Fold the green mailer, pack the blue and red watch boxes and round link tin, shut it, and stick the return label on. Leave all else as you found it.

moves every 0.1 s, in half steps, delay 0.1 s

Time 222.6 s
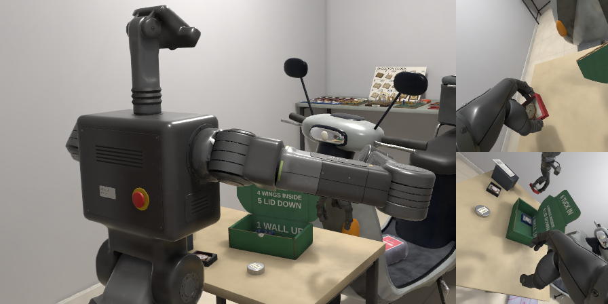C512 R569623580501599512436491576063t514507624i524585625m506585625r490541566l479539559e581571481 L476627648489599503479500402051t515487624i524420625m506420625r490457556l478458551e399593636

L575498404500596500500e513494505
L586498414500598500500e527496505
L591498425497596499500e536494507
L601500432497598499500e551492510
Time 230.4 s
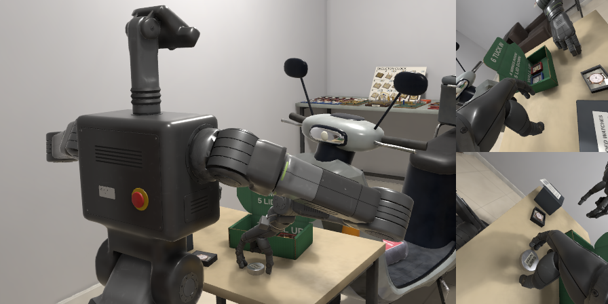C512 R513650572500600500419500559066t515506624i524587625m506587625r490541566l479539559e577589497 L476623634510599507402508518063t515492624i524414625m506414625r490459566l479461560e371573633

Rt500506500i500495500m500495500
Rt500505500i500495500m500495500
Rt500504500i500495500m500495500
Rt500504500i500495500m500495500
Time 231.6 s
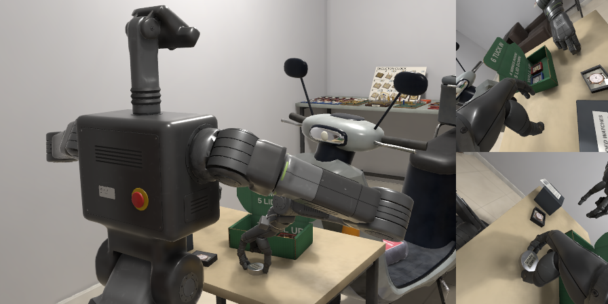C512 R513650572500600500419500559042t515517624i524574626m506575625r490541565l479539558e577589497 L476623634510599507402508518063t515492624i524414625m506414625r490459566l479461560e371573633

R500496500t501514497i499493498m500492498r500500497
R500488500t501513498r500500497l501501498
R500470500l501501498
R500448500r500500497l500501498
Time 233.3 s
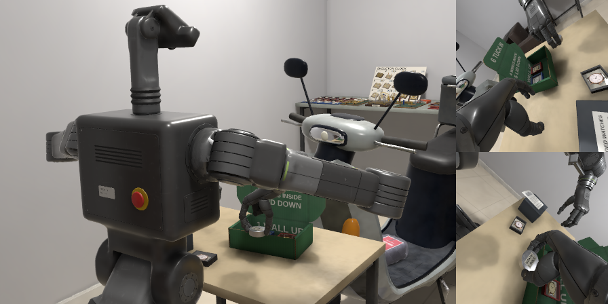C512 R517628590500600499416500555041t515517624i524573625m507574625r490542556l478542551e578582516 L476623634510599507402508518063t515492624i524414625m506414625r490459566l479461560e371573633

R522502600502490499500
R513500562
R506498522
hold
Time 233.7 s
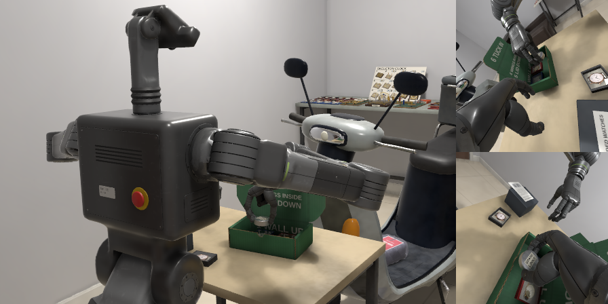C512 R520629608500600499413500550041t515517624i524573625m507574625r490542556l478542551e574582528 L476623635510599507402508518063t515492624i524414625m506414625r490459566l479461560e371573633

hold
hold
hold
R503534501e497508499
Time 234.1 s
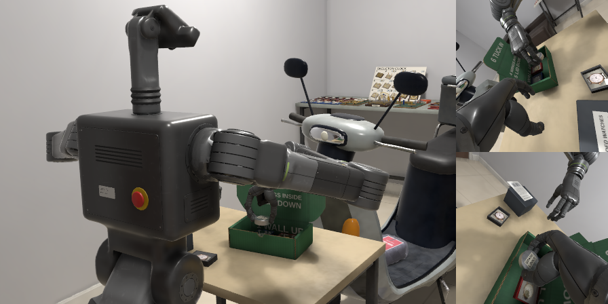C512 R521628607500600500413500550041t515517624i524573625m507574625r490542556l478542551e574582527 L476623634510599507402508518063t515492624i524414625m506414625r490459566l479461560e371573633

R503566503
R503574503
R503566503
R503550501
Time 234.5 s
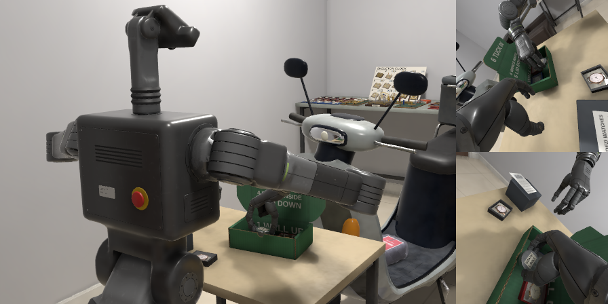C512 R522641609500600500414500550041t515517624i524573625m507574625r490542556l478542551e571588527 L476623635510599507402508518063t515492624i524414625m506414625r490459566l479461560e371573633

R502536499
R503524501
R503514503
R501504502
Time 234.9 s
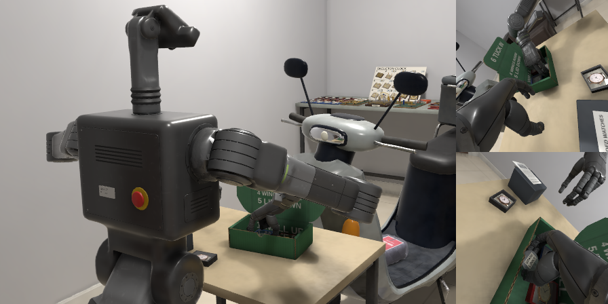C512 R522649609500600500414500550041t515517624i524573625m507574625r490542556l478542551e570591528 L476623635510599507402508518063t515492624i524414625m506414625r490459566l479461560e371573633

hold
hold
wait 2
Rt501511499i499495500m499494499r500501500
Rt500504500i500498500m500498500
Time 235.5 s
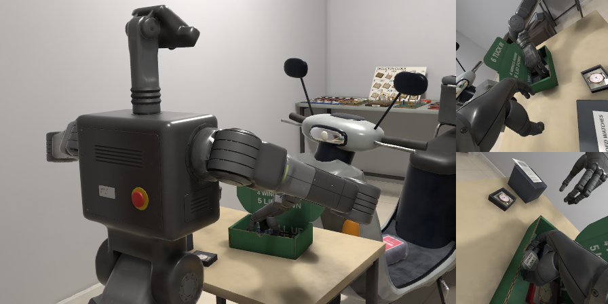C512 R522649610500600500414500550042t515517624i524573625m506574625r490542556l478542551e570591528 L476623635510599507402508518063t515492624i524414625m506414625r490459566l479461560e371573633

Rt500499500i500501500m500501500r500499500
Rt500499500r500499500
Rt500498500i500502500m500502500
Rt500498500i500503500m500503500
Rt500495500i500506500m500506500r500500501l500499501
Rt500495500i500507500m500507500r500499502l500498504
Rm500505500r500499506l500499503
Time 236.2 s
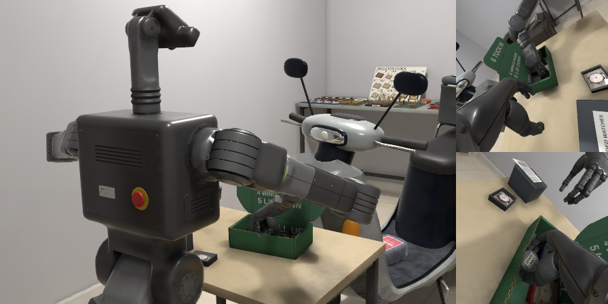C512 R522649610500600500414500550052t515512625i524579625m507580625r490541557l478541552e570591528 L476623635510599507402508518063t515492624i524414625m506414625r490459566l479461560e371573633

Rr500499504l501498503
R501494497r500500503l501499504 L502496499501504497500
R501480497r500500502l501499504 L509490509506520493500
R501458497i499501500r500500502l500501503 L516484521513538490500
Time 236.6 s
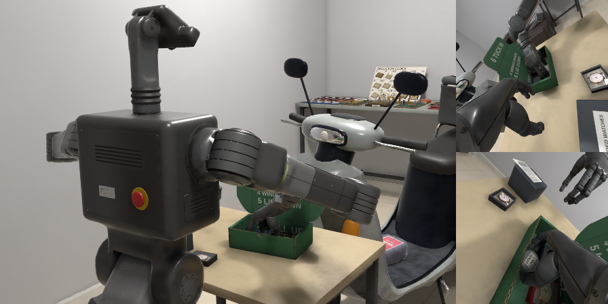C512 R522649609500600500414500550058t515510625i524582625m507583625r490540562l479539557e570591528 L476623635511599507403509521063t515492624i524414625m506414625r490459566l479461560e371573633

R496418491r500500502l500500502e519460498 L523482527514548487500
R494386483503498501500r500500502e526446495 L523482527514550487500
R510386473509486500500t500501500r500500502 L521480526516550486500
R526410466515476500500r500500502 L518482525514546487500
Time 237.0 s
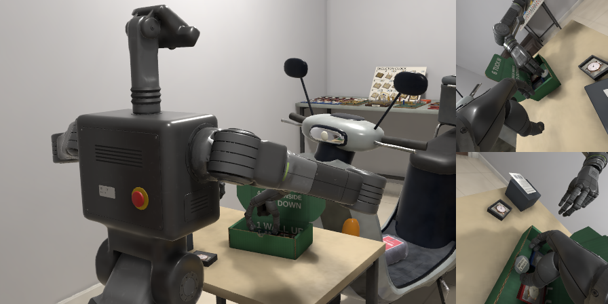C512 R521630608500600502413499549059t515510625i523583625m507583625r490540564l478539559e575582526 L481619641523597511417514553063t515492624i524414625m506414625r490459566l479461560e377575636

R524448476513480500500 L513488514509530491500
R510482489 L506494504
hold
hold
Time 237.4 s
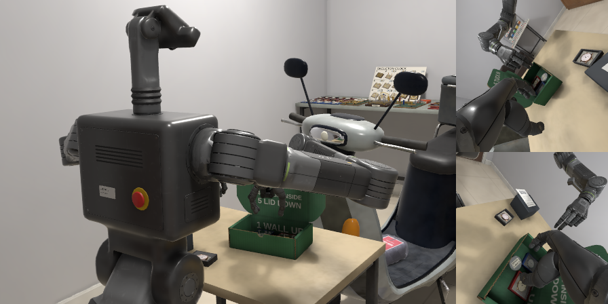C512 R525621604500600509408496539058t515510625i523583625m507583625r490540566l478539560e577580522 L484617644530595511428515568063t515492624i524414625m506414625r490459566l479461560e380577637

hold
R499498498
L500498496
hold
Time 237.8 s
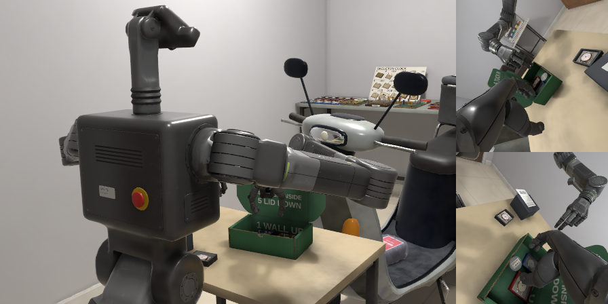C512 R525621604499600509408496539058t515510625i523583625m507583625r490540566l478539560e577580522 L484617644530595511428515568063t515492624i524414625m506414625r490459566l479461560e380577637

L498500496
hold
hold
hold
R557474467513480499500t500505500i500494500m500494500 L510490513503520492500t500494500i499505500m500506500
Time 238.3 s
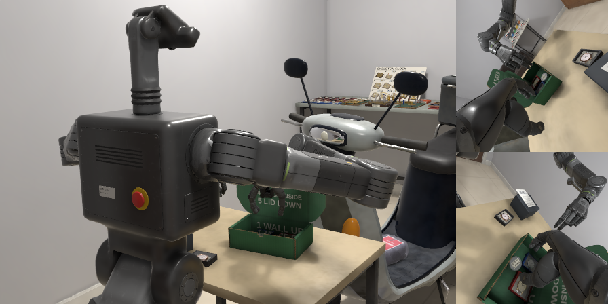C512 R525621604499600509408496539058t515510625i523583625m507583625r490540566l478539560e577580522 L483617644530595511428515568063t515492624i524414625m506414625r490459566l479461560e380577637

R616450436526462499500t500511500i500489500m500489500 L521482528505540487500t500489500i499511500m500511500
R648448425533454500500t500511500i500488500m500488500 L528478531505550482500t500488500i500512500m500512500
R648460434533454500500t500511500i500493500m500495500e514480425 L528478531504550480500t500489500i500512500m500512500
R632474466533454500500t500504500i500495500m500495500e506486471 L522480534504550480500t500492500i500506500m500505500
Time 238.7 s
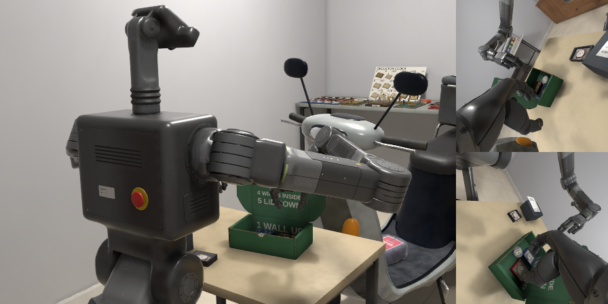C512 R548613593495596526401492513037t515520625i523572625m507572625r490540566l478539560e581576504 L488614649542591504452519585041t515482624i524425626m506425626r490459566l479461560e391580640

R609484503531454501500t500504500 L520482530505546482500t500497500i500505500m500505500
R586496533524460504500t500503499i500497500m500496499 L516488521502534486500t500497500
R568498548518472505500t500502500i500499500m500498500 L512494508500520491500t500497499i500504499m500504499
R559498552515476504500 L510498502502514495500t500499500i500501500m500501500
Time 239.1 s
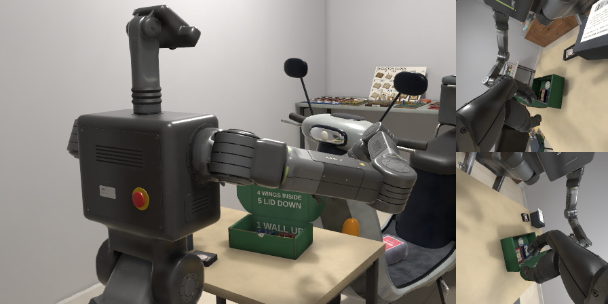C512 R570611596482589542402489482028t516526624i523568625m507569625r490540566l478539560e580576514 L493611654552585491481522596029t515476625i524431626m506431626r490459566l479461560e404581642

R552498551513476505500 L510496498503512497500t500499500
R522502543511480506500 L517500494503512497500
R487508534507484506500 L522504490500510496500
R481506520503490503500 L517502488501506497500
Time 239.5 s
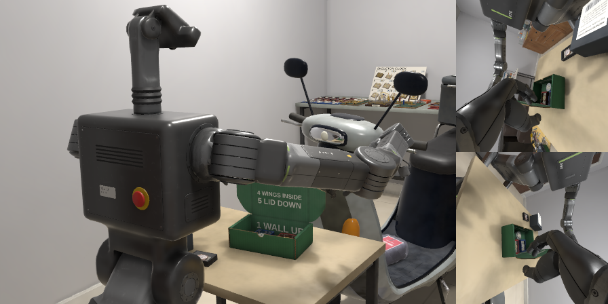C512 R576611607470583546408487464028t515526625i523568625m507568625r490540566l478539560e575575531 L497611653554583487491521597027t515474624i524432626m506432626r490459566l479461560e410581642

hold
hold
hold
hold
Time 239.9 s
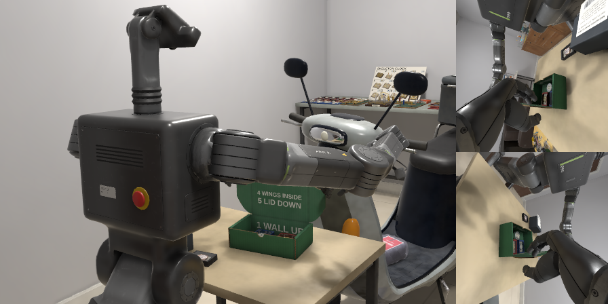C512 R575612608469583546408487463028t515526625i523568625m507568625r490540566l478539560e574575533 L498612653554583487492520598027t515474624i524432626m506432626r490459566l479461560e410581642

hold
R483502510497498503500 L516504491e512496501
R464508519495496504500 L533510481
R457514522497494503500 L539512475
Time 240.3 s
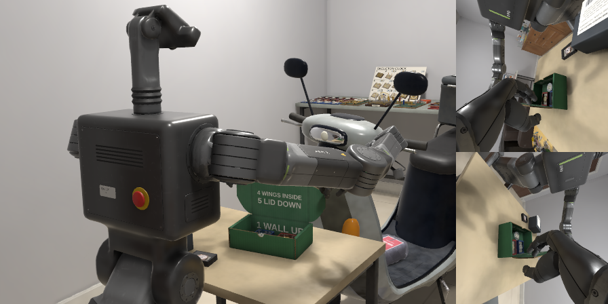C512 R571613610467583544409484462028t515526625i523568625m507568625r490540566l478539560e572575535 L501613651554583487492521598027t515474624i524432626m506432626r490459566l479461560e412581642

R463514519499496503500 L535514475
R476508511499498503500 L522508481
hold
R497498497
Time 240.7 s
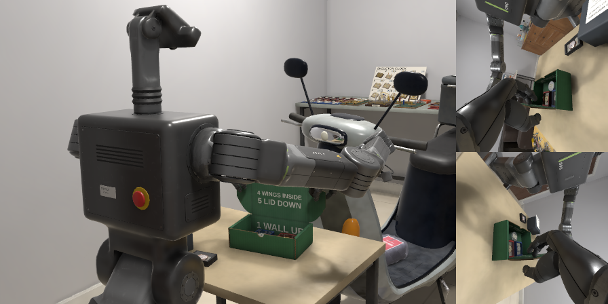C512 R566615613465583543410482460027t515526625i523568625m507568625r490540566l478539560e571577538 L506615648554583487492521598027t515474624i524432626m506432626r490459566l479461560e416583641

hold
hold
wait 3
R498496496
hold
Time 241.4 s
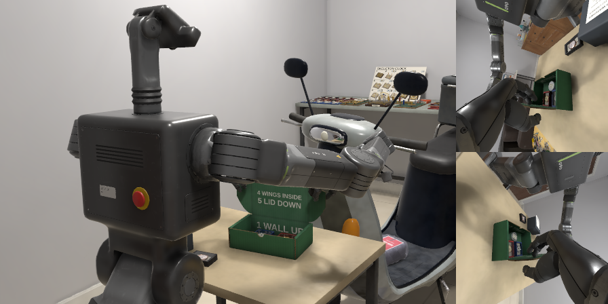C512 R566615613465583543410482460027t515526625i523568625m507568625r490540566l478539560e571577538 L506615648554583487492521598027t515474624i524432626m506432626r490459566l479461560e416583641

hold
R497498499
Rt500506500i500495500m500495500 Lt500495500i500506500m500506500
hold
Rt499506500i500495500m500495500 Lt500495500i500506500m500506500
Rt499505500i500495500m500494500 Lt500496500i500506500m500506500
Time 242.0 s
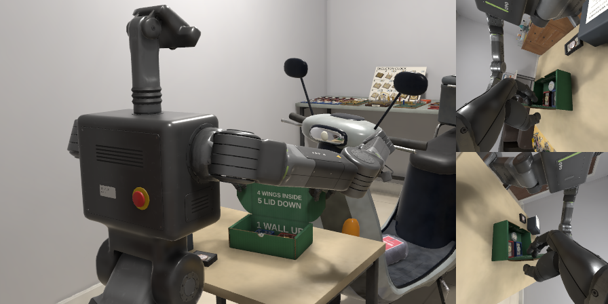C512 R566615613465583543410482460017t515531625i523564625m507563626r490540566l478539560e571577538 L506615648554583487492521598017t515470624i524438626m506437626r490459566l479461560e416583641

Rt500505500i500495500m500494500 Lt500496500i500506500m500506500
Rt500505500i500495500m500494500 Lt500496500i500506500m500500499
Ri500494500m500499500 Lt500496500i500506500
Rt500501499i500495500 Lt500501500i500506500
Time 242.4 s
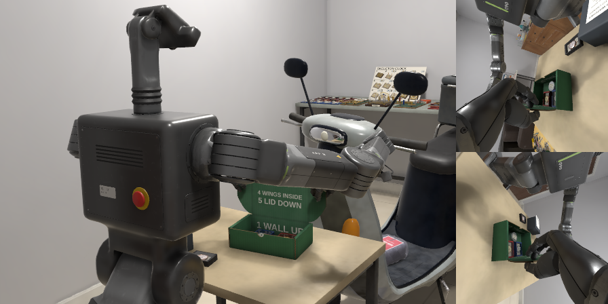C512 R566615613465583543410482460009t515534625i523558626m507559626r490540566l478539560e571577538 L506615648554583487492521598010t515467625i524444626m507440626r490459566l479461560e416583641

Ri500494500 Lt500496499i499502499m500504499
Rt500504499i500498500m499497499 L499496498t501491497i499504498m500508498r500500498l500500498
Rt501510497i500497498m499494497r500500499l501500499 Lt501487496i499504497m499509498r500500497l501500497
Rt502517495i499496497m499491496r500500497l501500497
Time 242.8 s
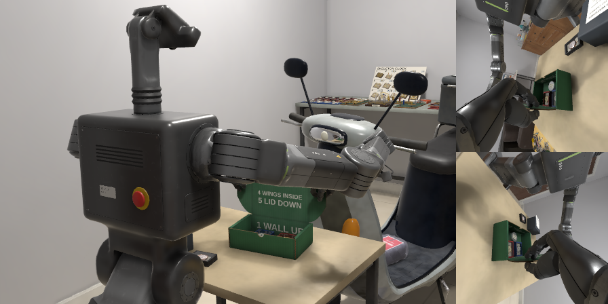C512 R566615613465583543410482460006t514535625i523553626m506560626r490540566l478539560e571577538 L506615648554583487492521598003t515464624i523449625m507441625r490459565l478461559e416583641

Rt502519493i499494497m499489495 Lt501489496m499508497r500500497l501499497
Rt502516494r500500497 Lt501487496i499503499m500508496r500500497
R495496494500506500500r500500497l501501497e510498482 L497498493503494501500t502486495m500509496l501500498
R489496485499514498500t502514495m500489495 L492498484507482501500r500500497l500500498
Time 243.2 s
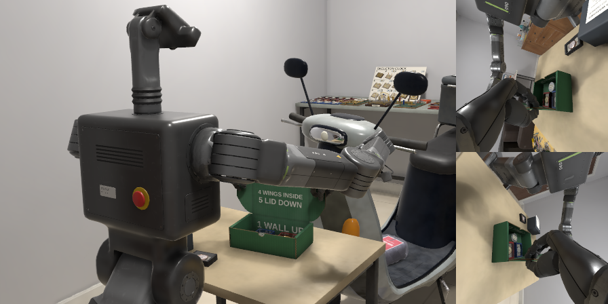C512 R566615613465583543409482461000t515540624i523551624m506559626r490540562l479539556e571577536 L506615648554583488491520598001t515462624i523450624m507442625r490459561l479460555e415583641

R484498479499528494500r500500497 L490498474510468502500i499504498m499510496l500500498
R477498478501542488500r500500497l500500498 L491498467512456503500r500499497l500500498
R472498478502552486500 L495498465514448507500e428488498
R467498482500558487500 L500498462514442507500t502485495i499503499m499509496l500499498e443476500
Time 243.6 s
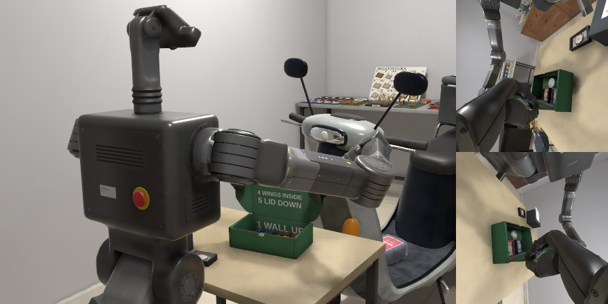C512 R563615610481585549402488483000t515539624i523550624m506558625r490540559l479540554e578581517 L505615643552585508467512594000t515462624i523451623m506443625r490459558l479460553e400582641

R463498486500560487500m499491496r500501498l500501498 L507498462512440508500r499499498
R461498492500554487500 L512498464510446507500
R462498498499550489500 L517498466507450506500
R462498504500544496500t501514495m500494498r499501499l500501499 L521498468503456503500
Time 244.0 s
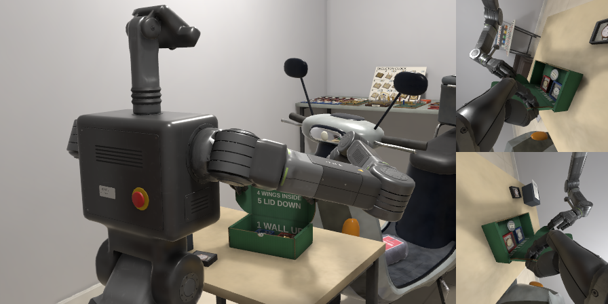C512 R556615607515586550404500528000t515539624i523551624m506556624r490541557l479541551e580579503 L506615636536585537429500570000t516462624i523450624m506446624r490458556l478459551e397578641

R462498509500538500500t501515495i498495498m500495498e504490494 L523498474503460501500i499506498m500505498r500499500l500499500
R464498512500536500500t501515494i498494497r499502499 L528498479500462500500
R471498513500530500500i498493497m500498499 L526498484499468498500t500486495i498507497m500502499
R483498510501516502500 L514498492500482500500
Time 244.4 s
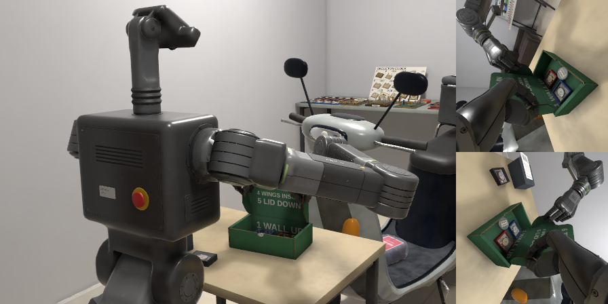C512 R550615609526585545413501550000t516539624i523552625m506553624r490542556l478541551e581578504 L511615632526585545414500551000t517462624i523448625m506448623r490457556l478458551e404581642

hold
R496498500500500500500 Li499509496m500499500
Rt499515495i498491496m499500500
Lt498487495i499508497m500503499
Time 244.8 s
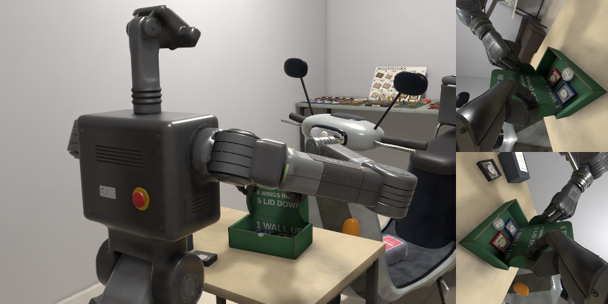C512 R549615610528585544416500554000t516539624i523553625m506553624r490543556l478541551e581578504 L512615632524585547411500546000t517462624i523448625m506448623r490457556l478458551e405582642

R497500497 L497502495502502499500
R491506489503500497500t499514495m500496498 L492506488505502497500
R483514482512500492500 L485514481511502495500
R480522472520498486500 L479524472522502490500
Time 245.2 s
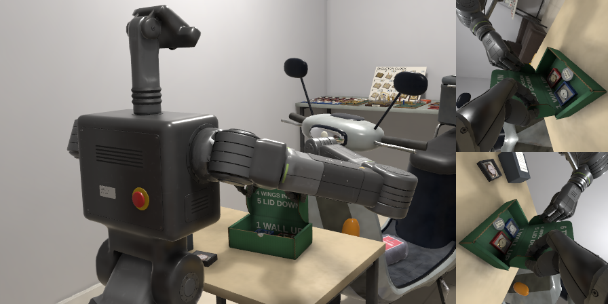C512 R548616609530584546416500554000t516539624i523553625m505552623r490543556l478541551e580579501 L511616630526583549412500547000t516463624i523449625m506450623r490457556l478458551e403583641

R480530465527496481500 L476532467528502485500
R481540463534496478500 L476542467534502482500
R482544466536496477500m500499499 L478546471537504481500
R486548469536494477500 L478548475537504481500
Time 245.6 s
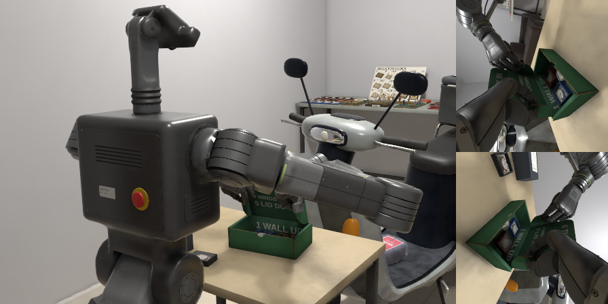C512 R545621602539567563415499553000t515539624i523553625m506551623r490543556l478541551e578586488 L507622624536567565413501549000t515463624i523449625m506450623r490457556l478458551e396594635

R491544476531494481500 L481546482532504483500
R494538483520496486500 L486540489524504489500
R498528490511498491500 L491528495513502494500
R500516496 L496516500
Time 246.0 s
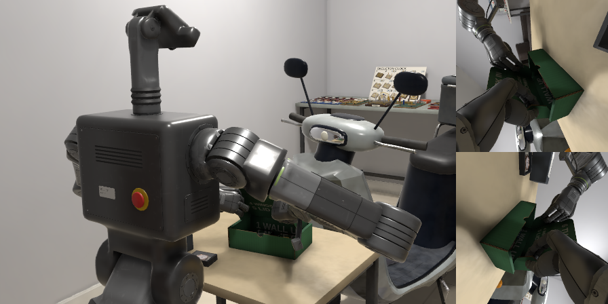C512 R543628598543548576413499550000t515539624i523553625m506552623r490543556l478541551e572593479 L504629621546548575414501552000t515462624i523449625m506449623r490457556l478458551e390603628

L499508503503500501500
L499504503501500502500
hold
Rt501522491i497487494m500495498l500500501 Lt501492497i499505498m500501499
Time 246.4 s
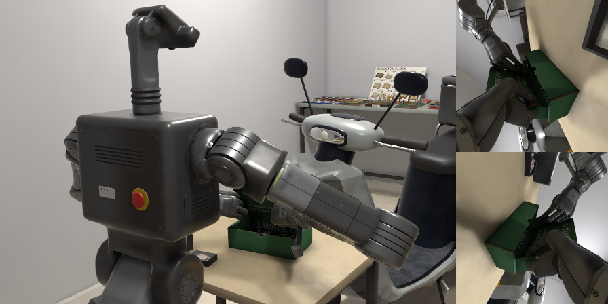C512 R543629597543546577413500549000t515539624i523553625m506552623r490543556l478541551e572594478 L504630621546546576414500552000t514462624i523449625m506449623r490457556l478458551e389603627

Rt503533483i496481490m500489495r500500501 Lt500499500i500501500m500501500
Rt504535481i496479489m499488494 L498504501t500501500i500499500m500499500
Rt504536480i496478488r500501500 Lt500501500i500498500m500498500
Rl501500499 L497502499t500501500i500497500m500497500
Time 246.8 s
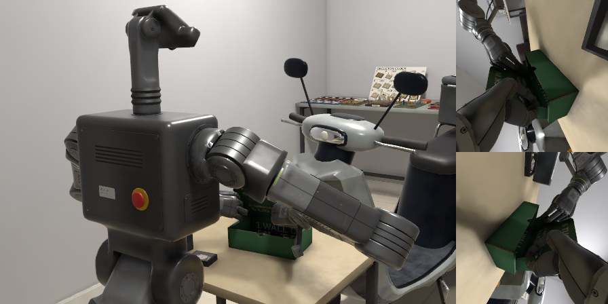C512 R543629597543546577413500549000t515540624i523552624m508551623r490543557l478542552e572594478 L504630620546547576414500552001t514465624i523448625m506449623r490457556l478458551e389603627

Ri495480489m497488493 L497500499t501501499i500496500m500497500
Rr500500499 L497500497t501506499i500490500m500491501r500501502l500501502
L497498497t502513500i500485501m500485502r500503504l501502503
L494498492t502520499i500481500m500481502r500502506l501502505
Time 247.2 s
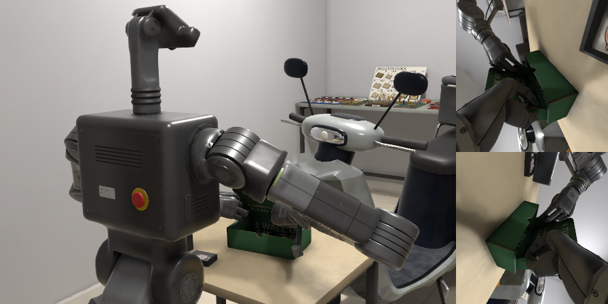C512 R543629597543546577413500549000t514540624i524551624m502551623r490543556l478542551e572594478 L503630620546547576414500552014t514471624i523441625m506442623r490458557l478459552e389604627

Rt505536480m503489494 L491498484t502522499i500481500m500480501r500501504l500501503
L482500475t500518500i500481500m500481501l500500502
L469500466t499515500i500482500m500481500r500500502l500500502e482504490
L453496473496500502500t499509501i500486500m500485500r500500502
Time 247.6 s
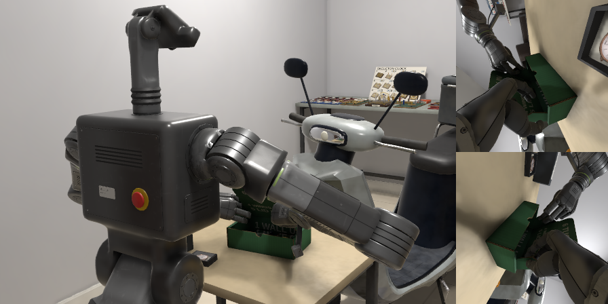C512 R543629597543546577413500549000t514540624i524551624m502551623r490543556l478541551e572594478 L500630615546547576414500552062t516494624i523417626m506417625r490460562l478460556e387605625

L434490506484500509500r500500502
L430484539474500516500r500500502l501500502
L452478559467498519500r500500502e453396537
R501504502498500501500i494480488m503488493 L476474564463498519500r500500502e480398538
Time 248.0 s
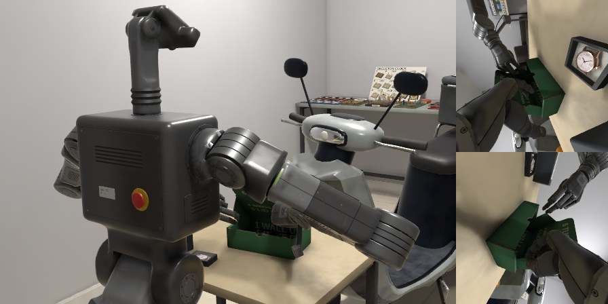C512 R543629597544546577413500549000t514540624i524551624m502551623r490543556l478541551e572594478 L486628619540562567414500551080t515501624i523406625m506406625r490460565l479461559e375590629

L485472568463498519500
L494472564461496520500
L516468559459496521500
L538466553457496522500
